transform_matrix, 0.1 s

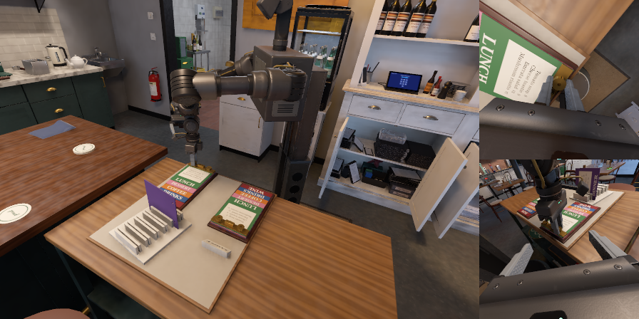R 506 -53 1004, -23 91 -36, 96 26 4, 110. L 459 95 911, -1 1 -100, -25 -97 0, 24. Base. Camera 408 1099 1546, -15 -84 -52, -99 14 6
right matrix: -0.133 0.964 -0.230 0.506 0.333 0.263 0.906 -0.053 0.933 0.044 -0.356 1.004; gripper: 0.110
left matrix: 0.968 -0.252 -0.007 0.459 -0.252 -0.968 0.005 0.095 -0.008 -0.003 -1.000 0.911; gripper: 0.024
base: 0.000 0.000 0.000

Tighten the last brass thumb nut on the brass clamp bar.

right matrix: -0.133 0.964 -0.231 0.505 0.334 0.263 0.905 -0.053 0.933 0.043 -0.357 1.004
left matrix: 0.685 -0.728 0.000 0.460 -0.728 -0.685 -0.005 0.095 0.004 0.004 -1.000 0.911; gripper: 0.000
base: 0.000 0.000 -0.001
